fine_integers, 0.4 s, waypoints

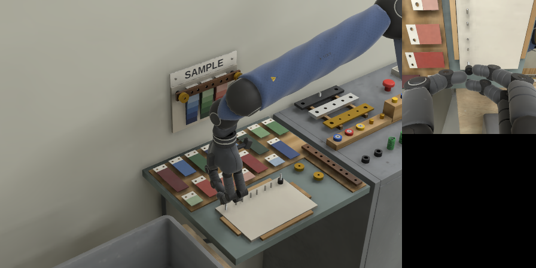R 655 74 64, 0 -1 -100, -98 19 0, 2, tips 0 -15 159, 15 15 161, -15 4 159. Base. Camera -318 1038 1225, 61 -55 -57, -67 -74 0
65469,7379,6354,19910,-24210,40,227,0,-1532,15878,1517,1465,16089,-1517,424,15860,0,0,0

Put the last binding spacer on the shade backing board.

65725,7958,6354,19858,-24333,-11,0,0,-1226,15688,1517,942,15859,-1517,487,15865,-40,2,3
